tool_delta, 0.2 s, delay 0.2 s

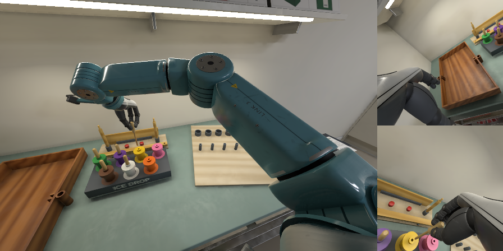R -225 271 418, 1 100 2, 22 -2 98, 4, tips 15 36 124, 24 54 125, 6 56 125. L -485 188 -103, 0 100 0, 62 0 -79, 96, tips 15 12 123, 21 -106 124, 4 -106 125. Base. Head -38 33. Camera 503, 0 54 84, 100 0 0

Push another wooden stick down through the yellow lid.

R502499525498499500496t500510497i499496499m500495498 L500500500
